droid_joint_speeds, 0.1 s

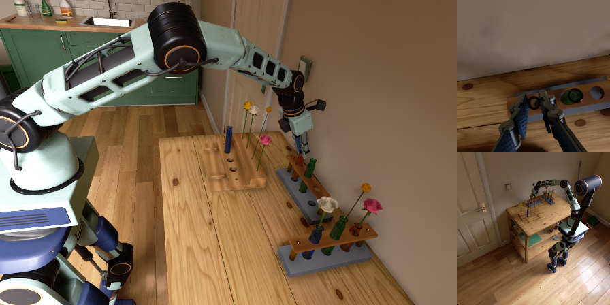R joints 13 56 38 71 131 -40 28, 767 97 1007, 45 5 -89, 13 -99 1, 20. Torso joints 427. Base. Camera 319 -539 1491, 22 78 -58, 97 -21 9

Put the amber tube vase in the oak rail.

[-0.02, 0.10, -0.04, -0.04, -0.04, 0.06, 0.02, 0.91, -0.001, 0.000, 0.000, 0.00]
